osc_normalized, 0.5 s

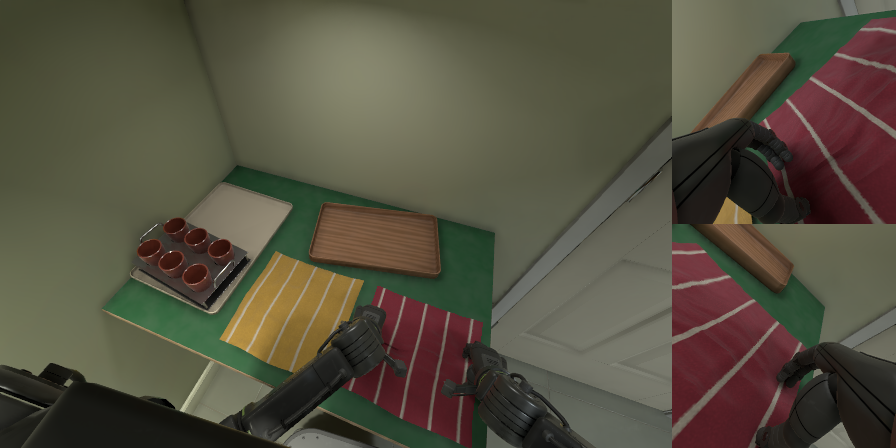R 355 -210 12, 1 0 -100, 99 -13 1, 50, tips 12 6 104, 20 67 106, 5 70 105, -8 34 56, -18 33 50. L 381 -2 12, 1 0 -100, -99 13 -1, 38, tips 13 -11 104, 19 -62 105, 5 -61 105, -8 -34 54, -18 -33 49. Base. Head 14 50. Camera 125 18 684, 63 16 -76, 25 -97 0

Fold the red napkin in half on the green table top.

[0.003, -0.001, -0.002, 0.001, 0.004, 0.004, -0.03, 0.000, 0.000, 0.000, 0.000, -0.045, 0.001, 0.000, -0.040, 0.001, 0.000, 0.000, 0.000, 0.000, 0.000, 0.000, 0.003, -0.001, -0.002, 0.000, 0.000, 0.000, 0.22, 0.000, 0.007, 0.000, 0.000, 0.020, 0.000, 0.000, 0.031, 0.000, 0.000, 0.000, 0.000, 0.000, 0.000, 0.000, 0.000, 0.000, 0.000, 0.000, 0.000]
